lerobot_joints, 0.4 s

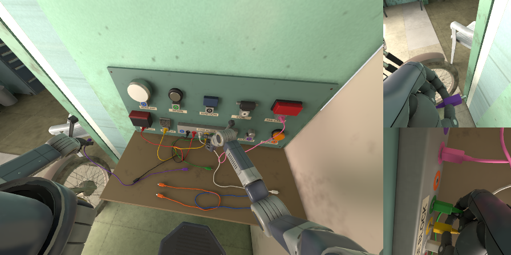R joints 1 30 -31 65 20 -62 141, 598 7 92, 52 73 -44, -3 -50 -87, 1, tips 16 35 107, 18 58 110, 7 45 62, -10 43 55, -22 42 51. L joints 98 80 -115 93 32 -47 128, 418 580 178, 52 -9 -85, 0 -99 10, 3, tips 19 -33 108, 18 -56 110, 7 -46 62, -10 -44 55, -22 -42 50. Torso joints 739. Base. Camera 108 14 757, 64 9 -76, 15 -99 0
{"right_j1.pos": 0.9, "right_j2.pos": 30.0, "right_j3.pos": -31.1, "right_j4.pos": 65.1, "right_j5.pos": 19.5, "right_j6.pos": -62.1, "right_j7.pos": 141.4, "right_grip.pos": 1, "right_thumb_x.pos": 16.2, "right_thumb_y.pos": 35.0, "right_thumb_z.pos": 106.7, "right_index_x.pos": 18.1, "right_index_y.pos": 57.8, "right_index_z.pos": 110.1, "right_middle_x.pos": 6.7, "right_middle_y.pos": 44.9, "right_middle_z.pos": 62.4, "right_ring_x.pos": -10.2, "right_ring_y.pos": 42.9, "right_ring_z.pos": 55.4, "right_little_x.pos": -22.4, "right_little_y.pos": 41.5, "right_little_z.pos": 50.6, "left_j1.pos": 98.0, "left_j2.pos": 79.9, "left_j3.pos": -114.6, "left_j4.pos": 93.0, "left_j5.pos": 31.8, "left_j6.pos": -47.3, "left_j7.pos": 128.1, "left_grip.pos": 3, "left_thumb_x.pos": 18.5, "left_thumb_y.pos": -33.0, "left_thumb_z.pos": 107.6, "left_index_x.pos": 18.3, "left_index_y.pos": -56.0, "left_index_z.pos": 109.6, "left_middle_x.pos": 6.6, "left_middle_y.pos": -45.7, "left_middle_z.pos": 61.8, "left_ring_x.pos": -9.9, "left_ring_y.pos": -43.8, "left_ring_z.pos": 55.3, "left_little_x.pos": -22.1, "left_little_y.pos": -41.6, "left_little_z.pos": 50.4, "t1.pos": 739.2, "forward.pos": 0.0, "left.pos": 0.0, "turn_left.pos": 0.0}

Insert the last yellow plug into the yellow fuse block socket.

{"right_j1.pos": -1.8, "right_j2.pos": 35.8, "right_j3.pos": -29.1, "right_j4.pos": 59.0, "right_j5.pos": 22.3, "right_j6.pos": -67.4, "right_j7.pos": 145.5, "right_grip.pos": 0, "right_thumb_x.pos": 22.4, "right_thumb_y.pos": 64.1, "right_thumb_z.pos": 83.6, "right_index_x.pos": 26.4, "right_index_y.pos": 26.9, "right_index_z.pos": 82.4, "right_middle_x.pos": 6.6, "right_middle_y.pos": 45.3, "right_middle_z.pos": 62.1, "right_ring_x.pos": -10.3, "right_ring_y.pos": 42.9, "right_ring_z.pos": 55.2, "right_little_x.pos": -21.8, "right_little_y.pos": 42.0, "right_little_z.pos": 50.3, "left_j1.pos": 97.7, "left_j2.pos": 79.9, "left_j3.pos": -114.6, "left_j4.pos": 92.8, "left_j5.pos": 31.9, "left_j6.pos": -47.4, "left_j7.pos": 128.1, "left_grip.pos": 0, "left_thumb_x.pos": 19.6, "left_thumb_y.pos": -50.0, "left_thumb_z.pos": 97.6, "left_index_x.pos": 22.4, "left_index_y.pos": -38.6, "left_index_z.pos": 97.6, "left_middle_x.pos": 6.6, "left_middle_y.pos": -45.7, "left_middle_z.pos": 61.9, "left_ring_x.pos": -10.0, "left_ring_y.pos": -44.1, "left_ring_z.pos": 54.7, "left_little_x.pos": -22.0, "left_little_y.pos": -41.9, "left_little_z.pos": 50.1, "t1.pos": 739.2, "forward.pos": 0.0, "left.pos": 0.2, "turn_left.pos": 0.0}
